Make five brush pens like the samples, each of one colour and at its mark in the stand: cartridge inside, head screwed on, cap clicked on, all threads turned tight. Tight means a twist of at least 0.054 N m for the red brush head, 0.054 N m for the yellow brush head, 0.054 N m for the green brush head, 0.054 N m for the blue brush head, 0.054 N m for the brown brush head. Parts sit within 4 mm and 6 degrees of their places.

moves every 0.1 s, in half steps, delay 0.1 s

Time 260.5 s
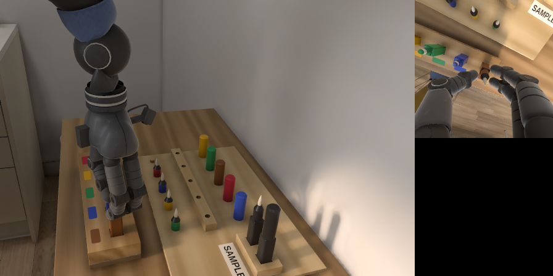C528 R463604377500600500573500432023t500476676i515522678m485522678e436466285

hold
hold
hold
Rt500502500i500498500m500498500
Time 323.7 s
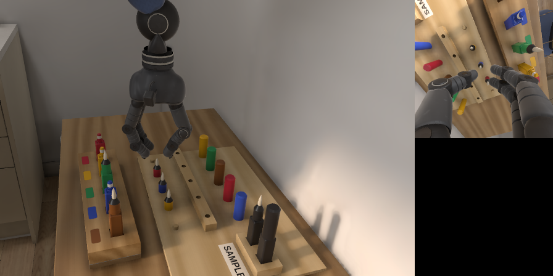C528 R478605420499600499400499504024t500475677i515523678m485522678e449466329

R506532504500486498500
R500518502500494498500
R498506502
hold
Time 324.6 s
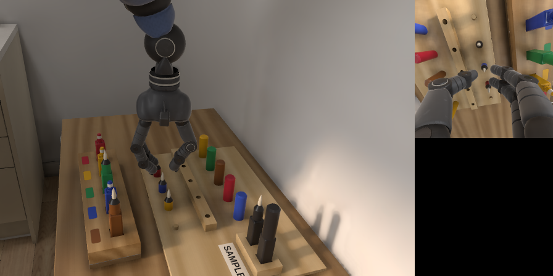C528 R479613421499600500400499494024t500475677i515523678m485522678e452470330

R498536502
R498542502
R498540502500500498500
R498532502
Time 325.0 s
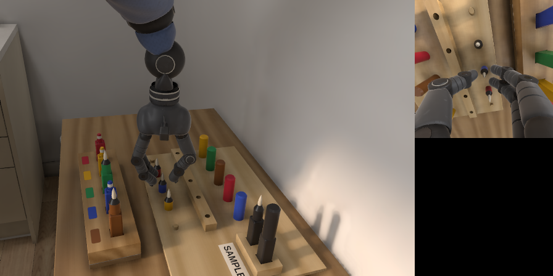C528 R479622421500600500400500494024t500475677i515523678m485522678e455476332

R496522500e508516506
R498512500
hold
hold
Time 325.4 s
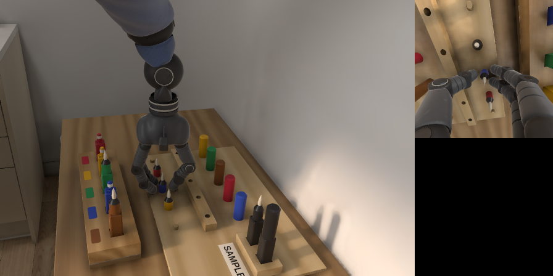C528 R479625421500600500400500494024t500475677i515523678m485522678e455478332

hold
Rt500506499i500492500m500491499
Rm500491499
Ri500491500m500492500
hold
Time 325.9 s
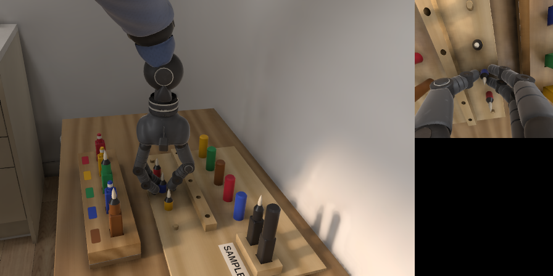C528 R479625421500600500400500494012t500481676i515515678m485514678e455478332

Rt500501500
hold
Rt500502501
Rt500503501i500498499
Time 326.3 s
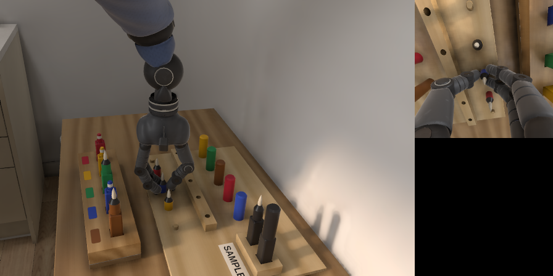C528 R479625421500600500400500494009t500481677i515513679m485513678e455478332

hold
Rt500503499i500497498
Rm500498499
Rt500502498
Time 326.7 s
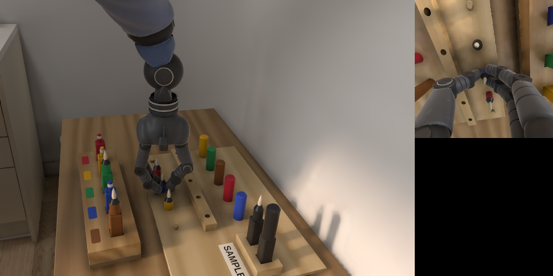C528 R479625421500600500400500494007t500483677i515512678m485513679e455478332

R498496502t500501497m500497498
R498480502t500500497i500498500
R496462500500494500500i500499501
R489446489500468500500
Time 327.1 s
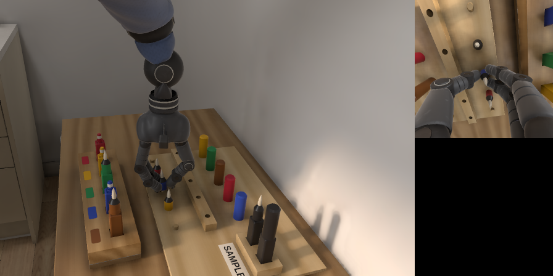C528 R479621421500600500400500492008t500481675i515512678m485512677e454475331

R477438477500438500500e467440484
R472440470498418500500e461432484
R468448466498406500500e461438482
R468456464500404502500e463444480
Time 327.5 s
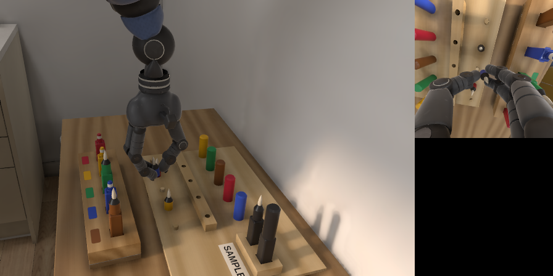C528 R474609414500600500421500438008t500481675i515512678m485512677e446461327

R470458464500404502500e461444478
R470460464500402500500e461448480
R468460466500402500500e459450479
R468464464498402500500e459454479
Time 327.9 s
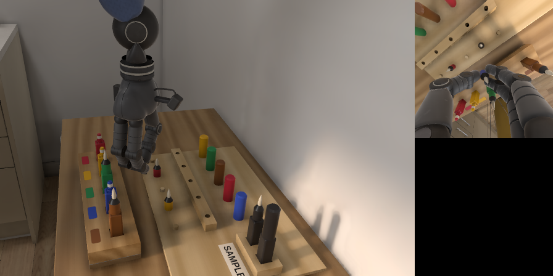C528 R467601406500600500483500401008t500481675i515512678m485512677e436448322

R468466464498402500500e459458481
R468470466500402502500e461460480
R470474466500404502500e467468476
R472484468498416502500e493504453
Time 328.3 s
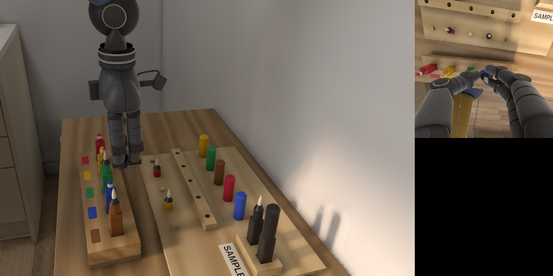C528 R461595398500600500555500416008t500481675i515512678m485512677e427438317

R476492472498428500500e516540433
R483502481500446500500e526552437
R489508489500466500500e527546458
R492508498498482500500e524538475
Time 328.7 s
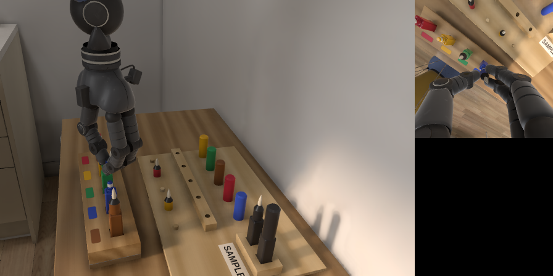C528 R457595393500600501584500446008t500481675i515512678m485512677e431447305

R494504502e519530485
R496502502
R498498502500500500500
hold
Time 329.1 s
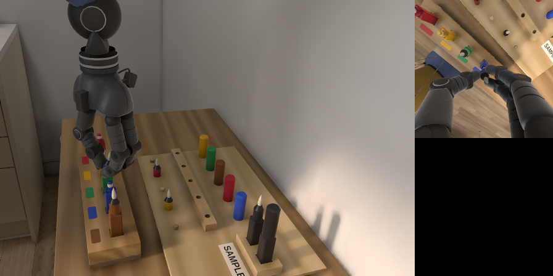C528 R457596392500600500586500449008t500481675i515512678m485512677e433450303

hold
R498504502498500492500e513520491
R496512502499500482500e519532487
R496520502499498478500e516524497
R496522502499498480500
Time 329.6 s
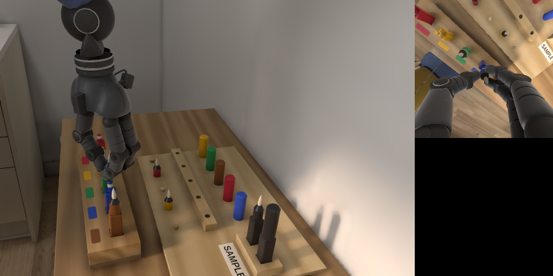C528 R457598392508600500586493449008t500481675i515512678m485512677e435454302

R494524504499500488500
R496522504
R498520502
R498516500
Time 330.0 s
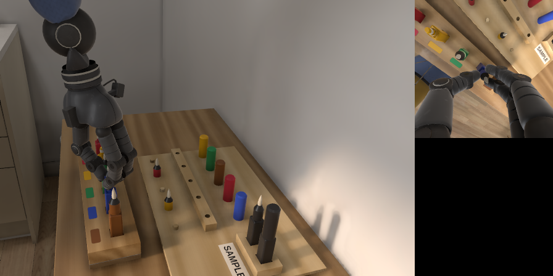C528 R457603393516599499585486449008t500481675i515512678m485512677e438455304

R498508500
Rt500501504i500501499m500502502
Rt500505503i500502499m500503503
Rt500507503i500502499m500503503
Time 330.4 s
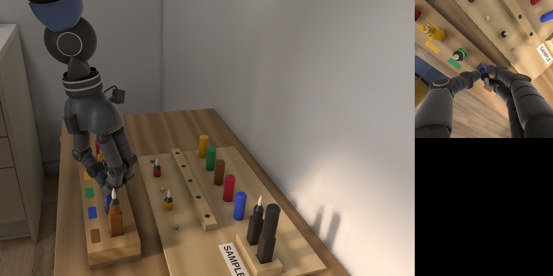C528 R457605392516599499585486449008t500482675i515512678m485512677e439457305

Rt500508501i500499499
Rt500506500i500491497m500491497
Rt500503497i500488496m500486494
Rt500498497i500488496m500486494
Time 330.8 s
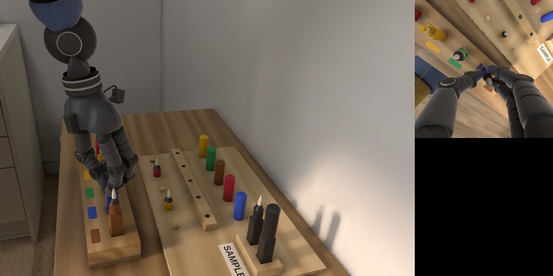C528 R457605393516599499585486449006t500486679i515515678m485515680e439457305

Rt500493497i500488496
Rt500495497i500489496
Rt500502496i500491497
hold
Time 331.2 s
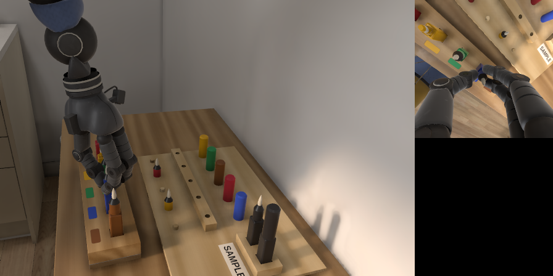C528 R457605392516599499585486449006t500476677i515504675m485505676e439457305

Rt500510501i500508503
Ri500512504
Ri500513504
Rt500506499i500510502m501493497
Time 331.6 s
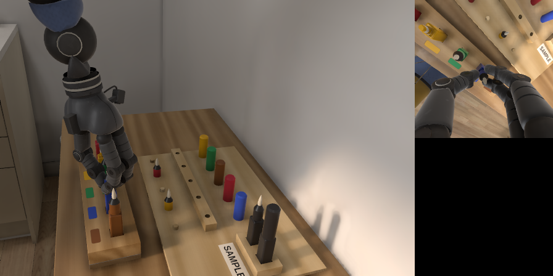C528 R457605393516599499585486449007t500481678i515514679m485507677e439457305

Rt500504499i500500499m501492496
Ri500493498m501492496
R498498502502520502500
R500498502508550504500
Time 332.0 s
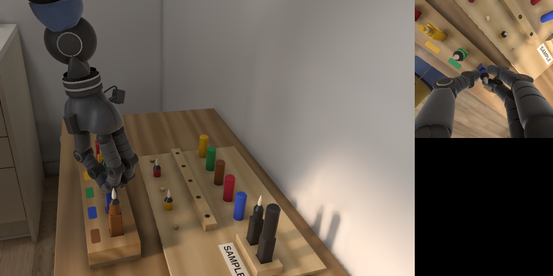C528 R457605393515599499582487444006t500481678i515512678m485507676e439458304

R502498502509578511500e509520483
R502498500509598517500i500493498
R502498502509604517500i500490496e511532477
R502498502505602512500i500488495m500494497
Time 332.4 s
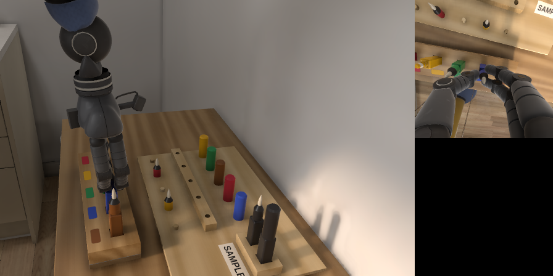C528 R457605393504600500528498404005t500480679i515510677m485505676e441463300

R500498500504600508500i500488495m500495498
R498498502502598504500t500506498m500496498e509524485
R498498502500596502500i500489495m500497499
R498498502498596500500
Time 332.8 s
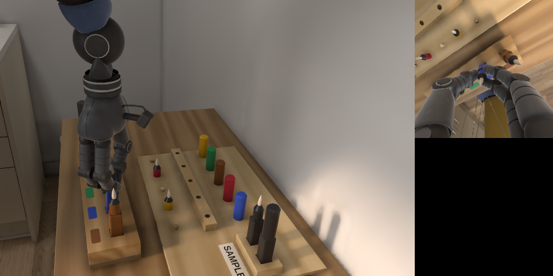C528 R457605392500600500464500407005t500479679i515507676m485504675e442467297

R498498502500596500500e505518488
R500498502500596500500
R500498500498596500500
R498498500498596500500e507520490
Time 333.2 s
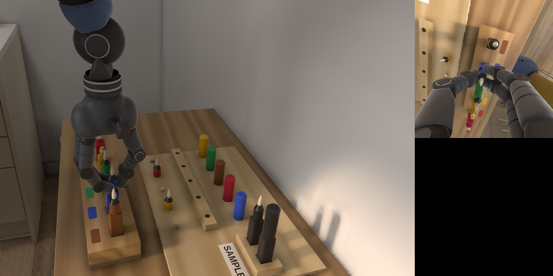C528 R457605392499600500411499455005t500479679i515507676m485505676e444470296

R498498502500596500500
R498498502500596500500e505518486
R498498502500596500500
R498498502500596500500e504516492
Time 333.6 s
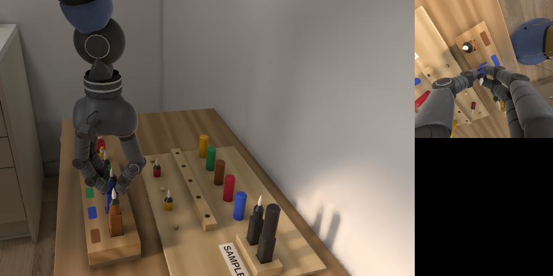C528 R457605392500600500406499535005t500478679i515507676m485504676e445475293

R498498500498598500500
R498498500498598500500
R496498502500594500500e505522488
R496498500500592500500
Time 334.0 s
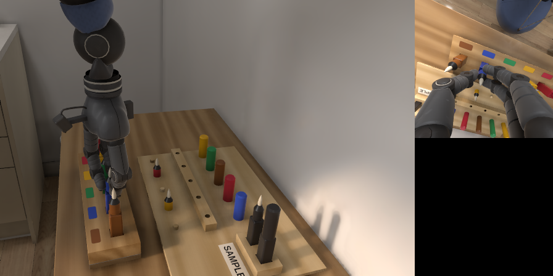C528 R457605392500600500454500589005t500478679i515507676m485504676e446478292

R498498502500594500500e504516492
R498498502500594500500
R498498502500596500500e504518492
R498498502500596500500
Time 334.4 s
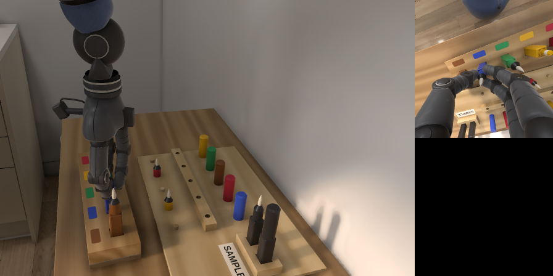C528 R457605392499600500524500597005t500478679i515507676m485504676e447482291

R498498502500594500500e504518492
R498498502500586500500
R498498502500574500500
R498498502500552500500e500508496
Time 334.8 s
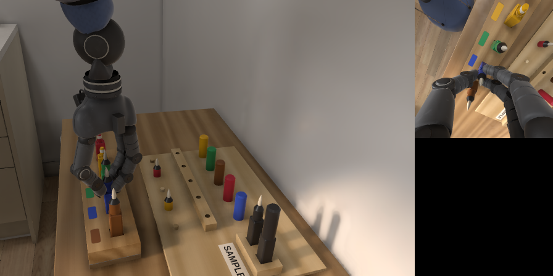C528 R457605392499600500578500563005t500478679i515507676m485504676e448485290

R498498502500524498500
hold
hold
Rt500505498i500501500m500498499
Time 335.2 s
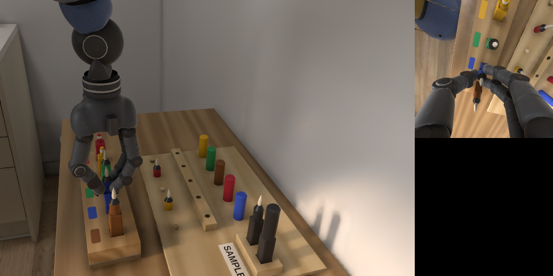C528 R457605392500600500584500554005t500478679i515507676m485504676e448484290

Rt500502499m500499499
Rt500499500m500501500
Rt500497500i500500499m500502500
Rt500496500i500502500m500503500
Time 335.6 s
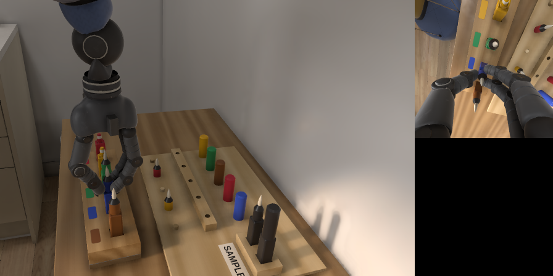C528 R457605392500600500584500554008t500477679i515509676m485506676e448484290

Rt500496500i500504500m500505500
Rt500496499i500512501m500515501
Rt500500498i500511501m500513502
Rt500502498i500508501m500510502
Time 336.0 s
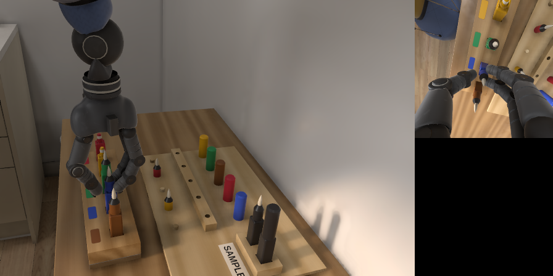C528 R457605392500600500584500554022t500473678i515518677m485517677e448484290

Rt500503499
hold
Ri500501501
Rt500501500
Rm500501500
R498496502500496500500
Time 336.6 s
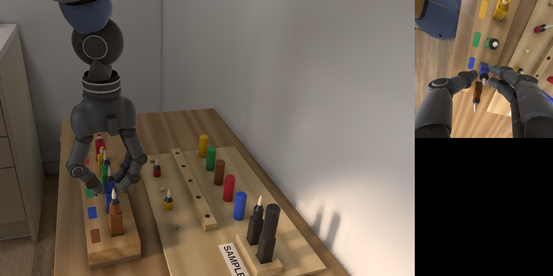C528 R457605392500600500584500554023t500476677i515522678m485521678e448484290

R498496502498468500500
R498496502498436500500
R498496502500418500500e496492498
R498494500500408500500
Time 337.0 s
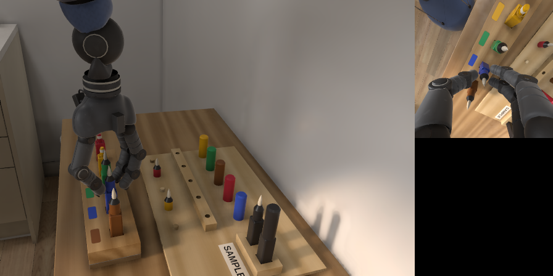C528 R457605392500600500555500583023t500476677i515522678m485522678e448483291

R498494500500404500500e494488500
R498496502500404500500
R498496502500404500500e496490504
R498498502500404500500
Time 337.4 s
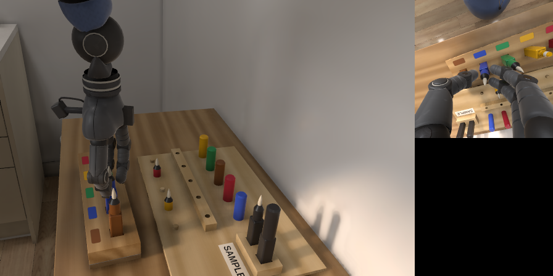C528 R457605392500600500485500599023t500476677i515522678m485522678e447480291

R498498502500406500500e496488504
R498498502500406500500
R498496502500404500500e496488508
R498498502500402500500
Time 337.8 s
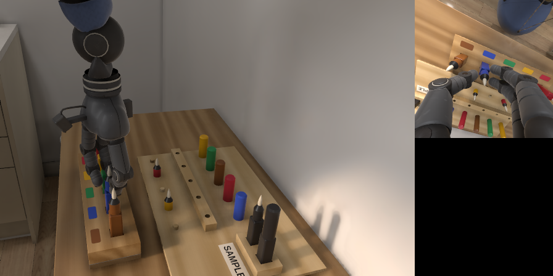C528 R457605392499600500423500564023t500476677i515522678m485522678e446476293

R500496504500404500500e496486506
R498498502500404500500
R498498502500404498500e494486504
R498498502500404498500
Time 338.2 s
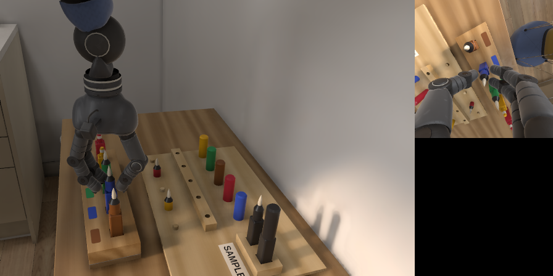C528 R457605392500600500400500496023t500476677i515522678m485522678e444473294

R498496502500404500500e496486506
R498498502500404500500
R498496504500404500500e494486506
R498496502500404500500
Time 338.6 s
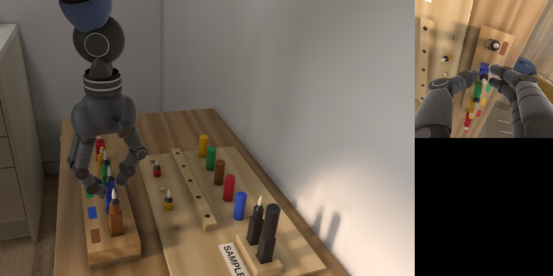C528 R457605392500600500429500430023t500476677i515522678m485522678e443469296

R498496502500404500500e494486504
R496498502500404500500
R496498502500404500500e496486506
R498498502500404500500
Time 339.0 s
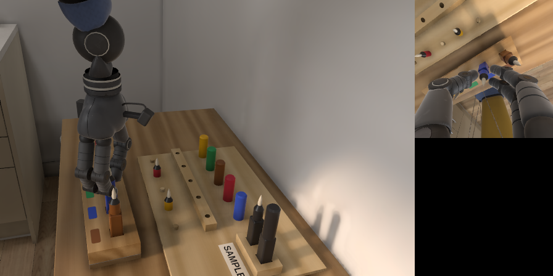C528 R457605392500600500485500401023t500476677i515522678m485522678e442466298

R498496502500404500500e494486506
R496498502500404500500
R496498502500406500500e494486508
R498496502500414500500
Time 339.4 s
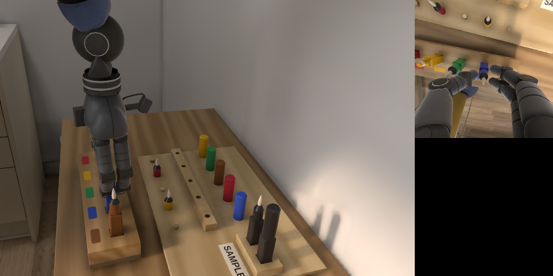C528 R457605392499600500562500422023t500476677i515522678m485522678e440461300

R498496502500428500500
R498498500500454500500
R498498500500482500500
R498498502500496500500
